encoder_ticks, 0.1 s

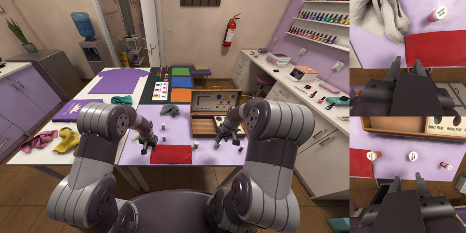R joints 19 1 34 102 0 39 -30, 390 -304 951, 7 -2 -100, 19 -98 4, 42. L joints -13 12 33 104 -4 28 -1, 404 120 883, 6 2 -100, -29 -96 -4, 38. Torso joints 654. Base. Camera 23 -6 1533, 70 -4 -71, -6 -100 0
2268,2055,2434,3211,2050,2491,1703,42,1905,2180,2428,3231,2002,2367,2039,38,654,0,0,2048

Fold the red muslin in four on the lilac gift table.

2290,2064,2427,3206,2048,2518,1768,42,1907,2204,2436,3220,2025,2365,2091,38,654,0,0,2048
